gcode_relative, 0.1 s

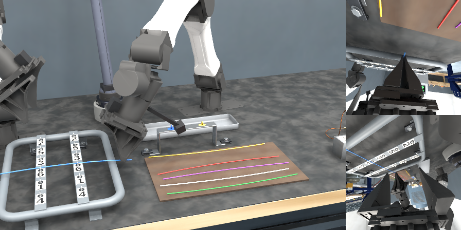R 197 -242 983, 14 56 -81, -94 34 7, 75. L 335 -55 892, -8 -54 -84, 99 -14 -1, 2. Camera 1214 -282 1377, -86 34 -39, 37 93 -2

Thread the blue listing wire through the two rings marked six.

T2 G91 G1 X0.0 Y0.1 Z0.0 A0.0 B0.0 C0.0 S16.9
